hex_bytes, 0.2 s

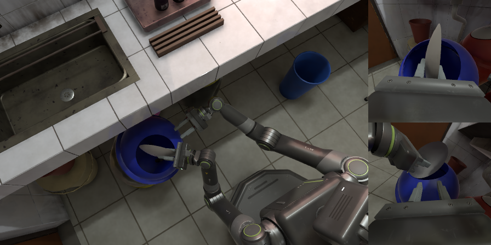R -24 1108 280, -79 26 -56, -61 -51 61, 38. L -104 1108 180, -94 30 15, 18 6 98, 21. Camera 1623, 0 96 28, 100 0 0

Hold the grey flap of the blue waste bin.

79980D6448048177EB4A882C7E785B7EA7C37F3DD1
